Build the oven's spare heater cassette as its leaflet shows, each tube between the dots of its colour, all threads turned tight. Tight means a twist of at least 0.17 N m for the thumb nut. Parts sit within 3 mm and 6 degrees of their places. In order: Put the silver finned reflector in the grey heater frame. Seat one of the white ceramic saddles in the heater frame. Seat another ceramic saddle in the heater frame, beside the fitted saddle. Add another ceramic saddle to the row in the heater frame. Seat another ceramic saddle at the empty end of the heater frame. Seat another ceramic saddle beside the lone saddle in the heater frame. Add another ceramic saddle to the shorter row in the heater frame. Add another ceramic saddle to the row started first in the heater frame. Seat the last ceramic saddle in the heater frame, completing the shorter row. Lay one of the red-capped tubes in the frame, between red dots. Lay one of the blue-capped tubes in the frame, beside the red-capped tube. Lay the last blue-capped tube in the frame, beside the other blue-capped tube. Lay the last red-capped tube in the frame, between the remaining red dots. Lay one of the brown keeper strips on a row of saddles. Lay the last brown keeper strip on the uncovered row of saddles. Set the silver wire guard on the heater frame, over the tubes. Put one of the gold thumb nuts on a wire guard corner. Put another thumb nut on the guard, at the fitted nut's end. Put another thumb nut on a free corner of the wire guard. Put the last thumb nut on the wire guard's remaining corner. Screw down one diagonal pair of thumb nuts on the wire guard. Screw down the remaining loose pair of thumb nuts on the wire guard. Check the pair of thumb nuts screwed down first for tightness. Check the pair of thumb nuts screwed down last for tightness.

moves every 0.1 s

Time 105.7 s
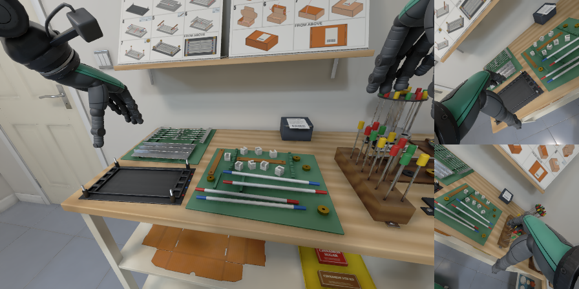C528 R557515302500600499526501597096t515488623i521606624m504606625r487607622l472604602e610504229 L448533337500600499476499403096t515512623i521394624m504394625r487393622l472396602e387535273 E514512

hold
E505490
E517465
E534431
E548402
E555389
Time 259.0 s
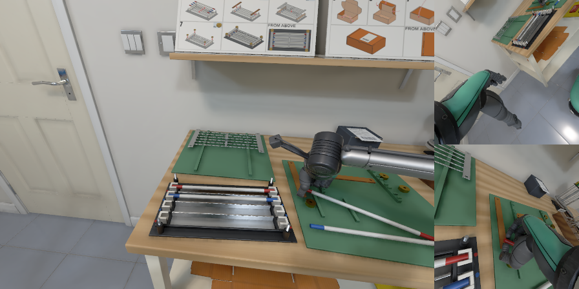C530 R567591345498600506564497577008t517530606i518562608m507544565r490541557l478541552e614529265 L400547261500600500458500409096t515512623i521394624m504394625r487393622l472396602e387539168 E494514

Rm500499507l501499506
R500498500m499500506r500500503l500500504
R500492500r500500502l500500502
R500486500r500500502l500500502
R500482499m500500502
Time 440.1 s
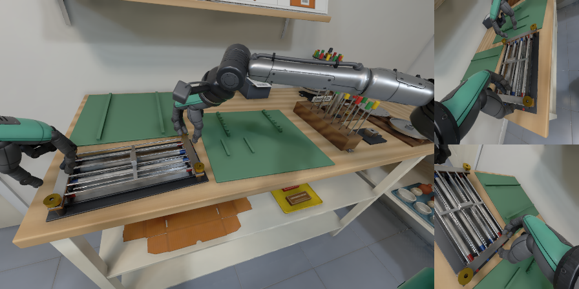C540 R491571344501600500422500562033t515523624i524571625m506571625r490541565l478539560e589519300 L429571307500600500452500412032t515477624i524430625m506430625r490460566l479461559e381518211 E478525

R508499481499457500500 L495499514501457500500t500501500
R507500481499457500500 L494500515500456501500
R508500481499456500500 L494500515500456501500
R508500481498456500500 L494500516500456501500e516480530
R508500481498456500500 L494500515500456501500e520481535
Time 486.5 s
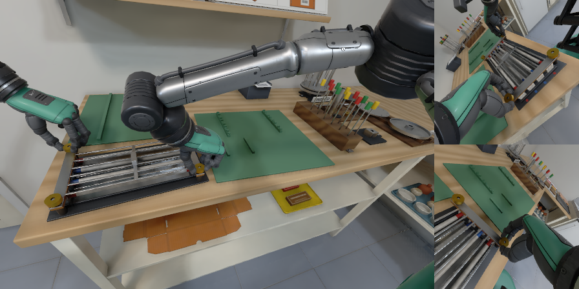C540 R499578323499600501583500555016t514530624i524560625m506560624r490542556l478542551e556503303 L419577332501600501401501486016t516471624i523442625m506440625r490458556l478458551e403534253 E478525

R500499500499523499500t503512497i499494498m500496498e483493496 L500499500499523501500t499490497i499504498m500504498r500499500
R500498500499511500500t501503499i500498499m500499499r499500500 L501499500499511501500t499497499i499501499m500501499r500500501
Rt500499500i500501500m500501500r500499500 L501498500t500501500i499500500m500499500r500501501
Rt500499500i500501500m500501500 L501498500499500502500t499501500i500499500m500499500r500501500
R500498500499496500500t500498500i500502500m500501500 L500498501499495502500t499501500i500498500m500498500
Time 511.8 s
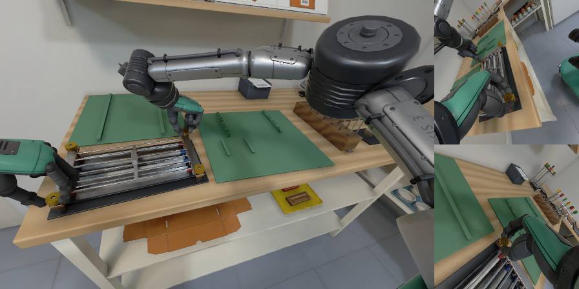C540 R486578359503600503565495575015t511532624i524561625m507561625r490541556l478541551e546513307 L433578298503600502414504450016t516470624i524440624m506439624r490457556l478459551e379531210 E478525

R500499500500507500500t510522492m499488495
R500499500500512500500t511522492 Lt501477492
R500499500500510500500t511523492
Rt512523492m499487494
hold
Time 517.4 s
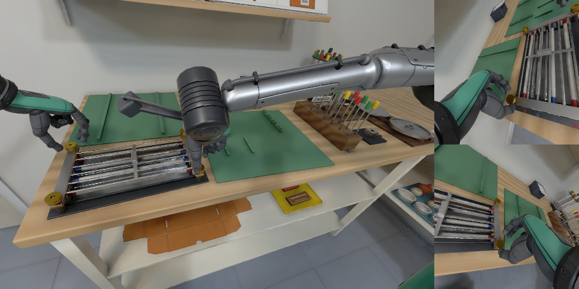C540 R499573323500600500513500599034t515523624i524571626m506572625r490540566l479539559e580507301 L419575334500600500447500415034t515477624i524429626m506429625r490460566l479461559e388527233 E478525

R500512499 L500509500
R500513500
R500509500
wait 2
Rt500501500i500498500m500498500 Lt500498500i500502500m500502500
Rt501503500i500497500 Lt500495499i500503499r500500499
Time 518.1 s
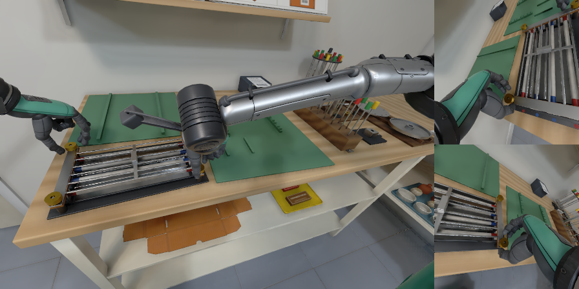C540 R499577323500600500513500599033t515523624i524571626m506571625r490540566l479539559e579509302 L419577334500600500447500415033t515477624i524429626m506429625r490460566l479461559e388528233 E478525

Rt500501500i500499500 Lt500498500i500502500r499500500
Rt500503500i500498500m500499500 Lr500500501
Rt500499500i500501500 Lt500501500r500500501
hold
Rt500499500i500501500
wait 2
R500500499502500499500t500505500i500493500m500495500 L499500499502500499500t500495500i500506500m500505500
R500501498503500499500t500510500i500488500m500489500 L499500498503500498500t500490500i500511500m500511500
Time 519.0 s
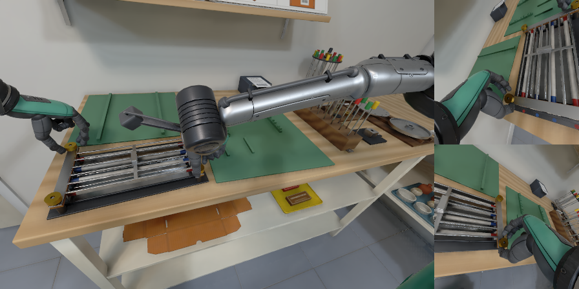C540 R499577323500600501513499599029t515525624i524568626m506569625r490540566l479539559e579509302 L419577334501600501447501415029t515475624i524432626m506432625r490460566l479461559e388528233 E478525

R500501498503500500500t500506500i500496499m500494500 L499500498503500498500t500489500i500506500
R500500499502500500500t501506498i499498498m500499498r500500499l500500499 L500500499502500499500t500502500i500506500m500505500
Rt502516494i499496497m500496496r500500497l500500498 Lt501494498i499504498m500503498r500500499
Rt503527489i498489496m500490494l501500497 Lt502482494i498510497m500508496r500500497l500500498
Rt503528489i498488496m500489495r500500497 Lt503471489i498513495m499512494
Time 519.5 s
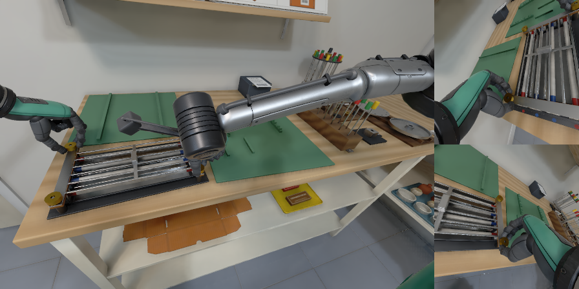C540 R499578323501600504512496599016t516531623i523561624m506563623r490540563l479539557e578509302 L419577334502600504447504415017t515471624i524440625m506439625r490460565l479460558e387529231 E478525

Rt503528489i498487496m499488496r500500497l501501498 Lt504468487i498515494m499514493r500500497l500500497
Rr500500497l501501498 Lt503471489i498514495m499513494r500500497
R501499501500501500500i498486496r500500497l500500498 L500499500500501500500t502478493i497511496m500511495r500500497l501499498
R501499501500507500500t502528488i498487495r500500497l500500498 L500499501500507500500t502476491m500512494r500500497l501499498
R501500501501514500500m500488495l500500498e484496503 L500499501500514500500t502477492m500511495r500500497l501499498
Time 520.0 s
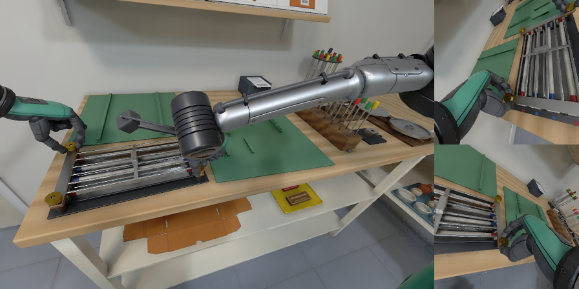C540 R499578323501600504516496599015t515531624i523561625m505562624r490540560l479540554e577509302 L419577334502600503444504417015t515470624i524441625m505438625r490460561l479460555e387529232 E478525

R500500501501518500500 L500499500500518500500t502479493i498509497l500500498
R501499500500519500500r500501498l500501498 L500499500500519500500t502477492i498511496r500499497l500500498
R501499500500520500500 L500500500500519500500t501482494i498510497m501509496l500500498
R501499500500518500500t507528488 L501500500500518500500t499482494r500499498l500499498e508502513
R502499500500512500500r499501499l500501499 L501499499500511500500t497481493i498511496m501509496r500499498
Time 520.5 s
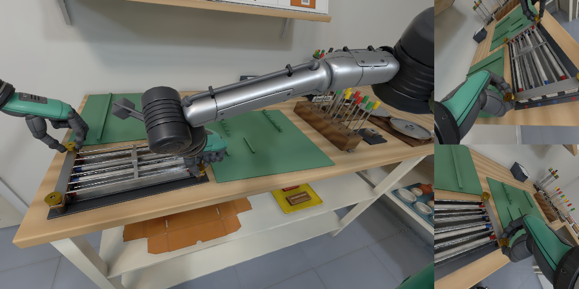C540 R499578322502600504548496588014t510532623i523560624m506563625r490541557l478541552e568508304 L419577334504600503419505441015t519469624i524440626m506440624r490459557l479459552e391532237 E478525

R502499500 L502499499500505500500t496478492i497513495m500510496l500499499
Rt510528489m500487494r500501499 Lt496476491i497514494m500511495r499499499
Lt496475490r499498499
R502499500500502500500t511528489r500502499 L501499499500501500500
R502499500500508500500e494497500 L501499499500506500500
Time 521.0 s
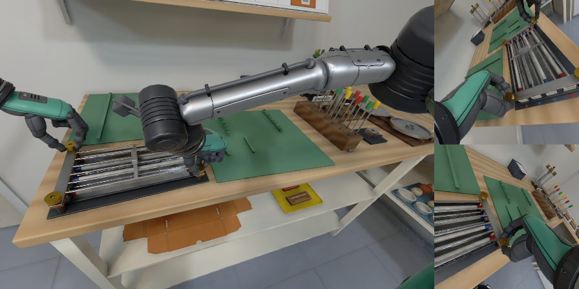C540 R499578322502600504551496586014t510532623i524560624m506562624r490543556l478542551e567508305 L419577334504600503417505444014t519469624i524440625m505440625r490457556l478458551e391532238 E478525

R502499500500512500500t512528489 L501499499500512500500t495474490i497515495m500511495
R502499500500510500500 L502499499500510500500
hold
Rt514529488 L502499498t494476490m501510495
Lt493477491i498515494m501509496
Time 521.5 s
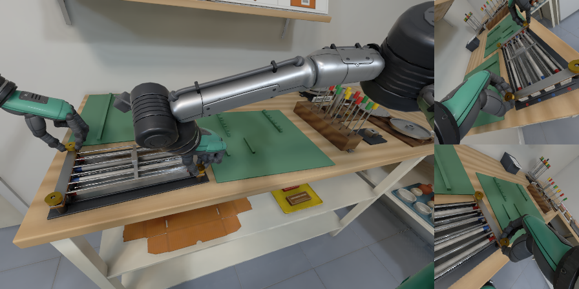C540 R499578323502600503559496580014t510532623i524559624m507563625r490543556l478542551e564508305 L419577334504600503412505453014t519469624i524439626m505441624r490457556l478458551e393533241 E478525

R502499499500502500500 L502500498500502501500
R502499499500507500500e492494498 L502500498499506501500t492478492i498514495
R502499500500511500500e488488496 L502499498499511500500
R502499500500510500500t515529488 L501499498500509500500i497513495m500509496
Lm500508496
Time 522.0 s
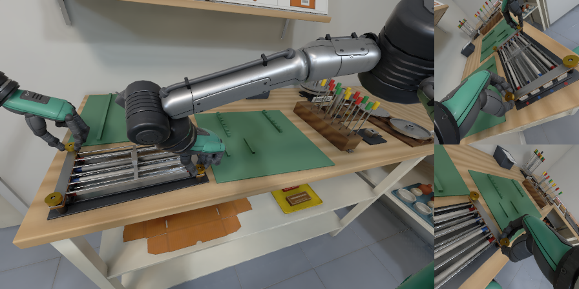C540 R498578323503600503567496574015t511531623i524559624m507563625r490543556l478542551e561505304 L419577334504600502408505462014t516469624i525439626m505440625r490457556l478458551e395533244 E478525

R503499499m499485493 Lt493478492
L502500498
R503499499500500499500 L502500498499500500500
R503499499500496499500t515530487 L502499498499495500500
R503499499500491500500 L502499498500490500500
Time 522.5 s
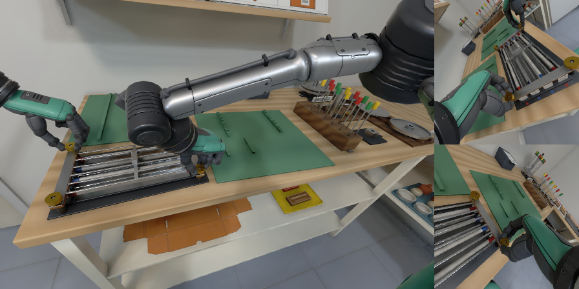C540 R499578323503600503565496576015t513531623i524559624m507563625r490543556l478542551e561505304 L419577334504600502409505460014t515470624i525440625m505441624r490457556l478458551e395533244 E478525

R503499499500488500500 L502499498500488500500
R502499500500488500500t511522492i498491497m499489495 L502499498500488501500t497483494i497509497m500507497
R502500501499493501500t502508498i499496499m500496499 L502499499499493502500t500494498i499503499m500503499
R502499501497499503500t497500500i500500499m500501500 L501499500498498504500t502501500i500499500m500501500
Rt497499500i500501500m500502501 L501499500t502502500i501498500m500499500
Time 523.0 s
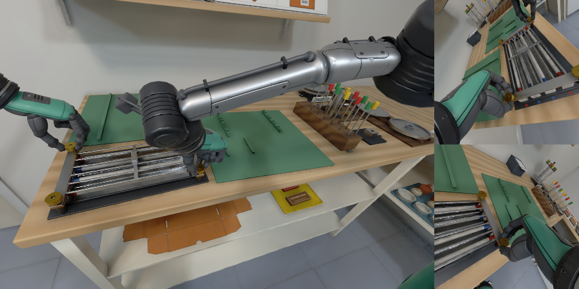C540 R499578323500600501553499585018t514529624i524561624m506564625r490543556l478542551e566505304 L419577334501600501416501446017t514471624i525439625m505439625r490457556l478458551e392532240 E478525

Rt498499500i500502500m500502500 Lt501502500i500498500m500498500
Rt499499499i500502500m500503500 Lt500502500i500497500m500497500
Rt499497499i500504500m500504500 L500498499t501505500i500493500m500494500r500501501l500501501
R501493500499500500500i500504500m500502500 L501493500t501503500i500493500m501493500r500501502l500500503
R501486500499499500500i500503500m500501500 L500486500500499500500i499495500m502494500r500502506l500502505
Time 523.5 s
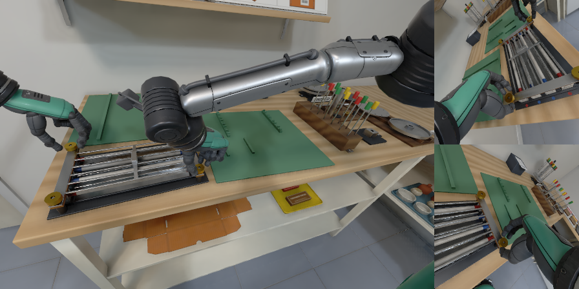C540 R499576323500600500554500584026t513525623i524565624m506567625r490543556l478542551e567505303 L419576334500600500416500446029t515476624i525432625m505432625r490458557l478459553e392531241 E478525

R501479500t501499501i500502501m500501500r500499502l500500503e504490494 L500480499m501498500r500501504l500501503
R502475500500498500500t502496501i500505501m500504500r500498506l501498505 L497475498t500502500i499497500m501497500r501503504l501502505e500487499
R511470504500492500500t502496501i499506501m500505500r500498504l500498503 L488469495t500504500i499496500m500497500r500501505
R521465508500485500500t501498500i499504500m500503500r500498507l501498505 L478464492t500503500i500497500l501501503
R530462511500479500500t500494500i500507500m500507500l500499504 L472462489t500507500i500493500m500493500
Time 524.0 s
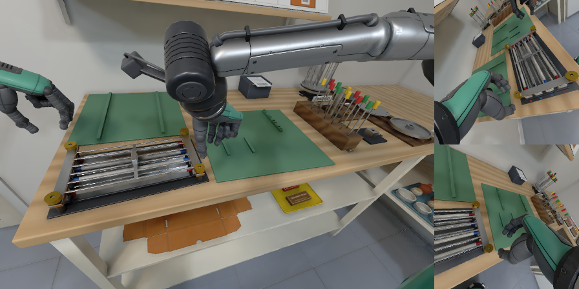C540 R505561325500600500540500592035t515522624i524571625m506572625r490540562l478539556e577501299 L413560331500600501416501446036t515479624i524427625m506428625r490460565l479461559e392525239 E478525

R532462512500477500500t500498500i500503500m500502500l501499504 L469462488t500503500i500497500m500497500l500500501
R527469510500481500500t500493500i500507500m500507500r500500502 L473468489t500507500i500493500m500493500r500500501
R519478507500486500500t501494500i500506500m500505500e528507485 L480478492
R510488504500492499500i500505500r500500501 L489488496499500501500
Rt500497500
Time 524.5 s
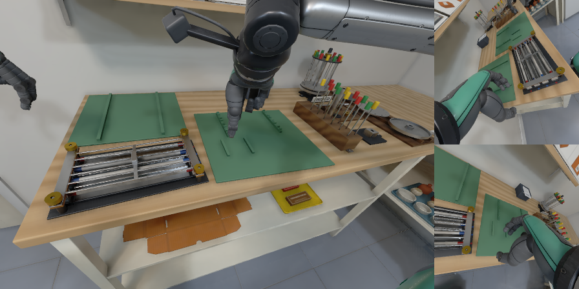C540 R515549329500600500515500599051t515514624i524580625m506580625r490540566l479539559e596505290 L402549327500600500416500446051t515486624i524420625m506420625r490460566l478461560e392521238 E478525

R500500500t500499500
hold
hold
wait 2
L501499500
hold
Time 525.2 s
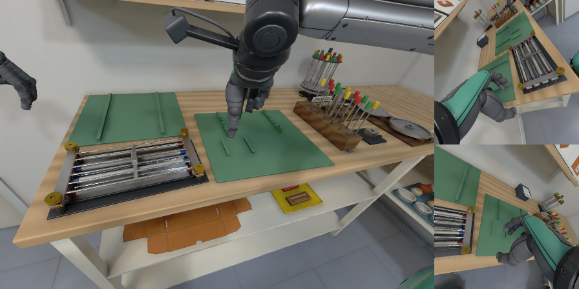C540 R515549329500600500515500599052t515513624i524580625m506580625r490540566l479539559e596505290 L403549327500600500416500446051t515486624i524420625m506420625r490460566l478461560e392521238 E478525

hold
hold
hold
hold
hold
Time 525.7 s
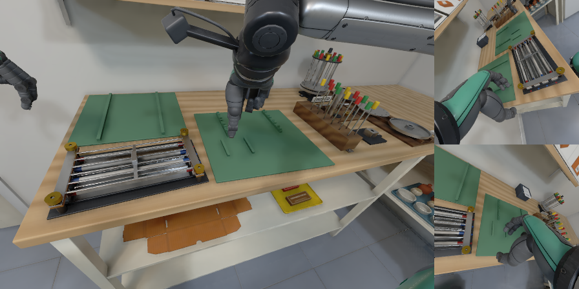C540 R515549329500600500515500599052t515513624i524580625m506580625r490540566l479539559e596505290 L403549327500600500416500446051t515486624i524420625m506420625r490460566l478461560e392521238 E478525

hold
hold
hold
hold
hold
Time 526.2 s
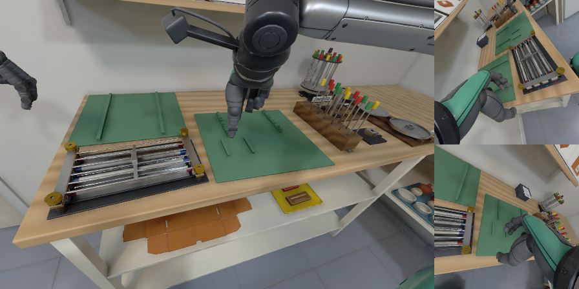C540 R515549329500600500515500599052t515513624i524580625m506580625r490540566l479539559e596505290 L403549327500600500416500446051t515486624i524420625m506420625r490460566l478461560e392521238 E478525

done
